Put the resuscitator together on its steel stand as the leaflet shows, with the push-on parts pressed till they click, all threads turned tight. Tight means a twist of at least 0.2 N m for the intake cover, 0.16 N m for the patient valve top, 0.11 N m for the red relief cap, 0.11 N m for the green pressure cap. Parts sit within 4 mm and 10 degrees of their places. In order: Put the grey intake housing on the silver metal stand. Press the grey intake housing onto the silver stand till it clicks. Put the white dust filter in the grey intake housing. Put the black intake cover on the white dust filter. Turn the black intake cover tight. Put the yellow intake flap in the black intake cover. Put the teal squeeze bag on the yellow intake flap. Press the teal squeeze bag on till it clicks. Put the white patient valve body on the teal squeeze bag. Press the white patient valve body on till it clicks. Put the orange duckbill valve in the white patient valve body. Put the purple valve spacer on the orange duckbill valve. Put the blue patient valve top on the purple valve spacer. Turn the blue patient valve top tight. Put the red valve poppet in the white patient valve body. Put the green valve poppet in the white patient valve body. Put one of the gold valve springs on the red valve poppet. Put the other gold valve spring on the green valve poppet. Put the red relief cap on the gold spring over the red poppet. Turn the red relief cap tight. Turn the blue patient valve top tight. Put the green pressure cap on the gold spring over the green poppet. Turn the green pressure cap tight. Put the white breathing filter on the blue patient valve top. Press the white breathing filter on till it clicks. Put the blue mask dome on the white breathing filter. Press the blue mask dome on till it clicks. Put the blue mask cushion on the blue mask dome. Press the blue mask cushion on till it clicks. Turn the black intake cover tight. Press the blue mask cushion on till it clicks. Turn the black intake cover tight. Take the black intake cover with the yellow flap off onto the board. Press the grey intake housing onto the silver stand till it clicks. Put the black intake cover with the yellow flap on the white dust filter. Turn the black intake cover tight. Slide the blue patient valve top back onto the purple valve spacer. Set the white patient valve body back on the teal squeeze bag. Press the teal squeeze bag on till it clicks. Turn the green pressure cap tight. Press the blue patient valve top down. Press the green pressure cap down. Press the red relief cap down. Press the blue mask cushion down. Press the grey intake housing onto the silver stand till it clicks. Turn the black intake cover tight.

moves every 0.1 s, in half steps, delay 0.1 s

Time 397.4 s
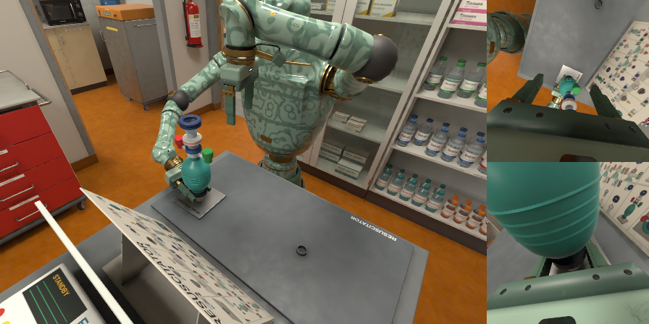C537 R472643394570532436432500426057e435605498 L502568392500600500457500410090e572531385

hold
hold
R500510500503500500500
R500512500
